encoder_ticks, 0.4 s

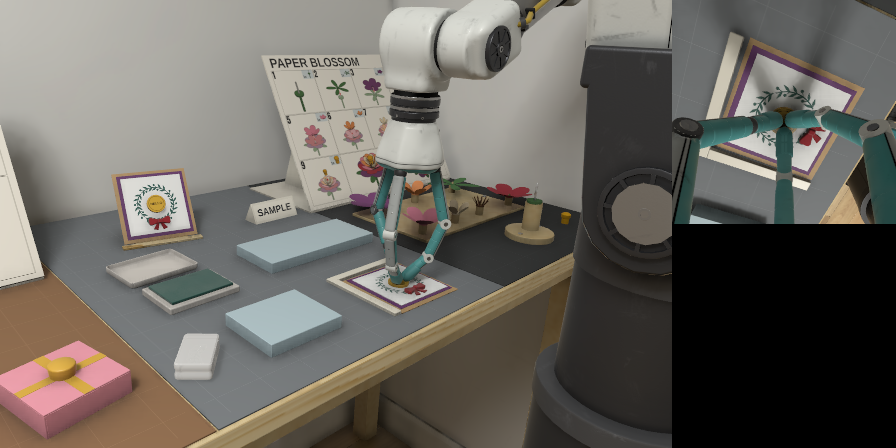R joints 76 58 -124 136 49 -67 -78, 332 -200 20, 0 0 -100, -98 21 0, 4, tips 0 -8 200, 7 4 199, -7 5 199. Torso joints 455. Base. Camera -68 373 329, 63 -70 -33, -73 -68 4
2917,2706,637,3600,2600,1288,1164,4,0,-8,200,7,4,199,-7,5,199,455,0,0,2048

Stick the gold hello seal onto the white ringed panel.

2925,2711,641,3610,2610,1282,1162,32,0,-27,199,23,13,199,-23,13,199,455,0,0,2048
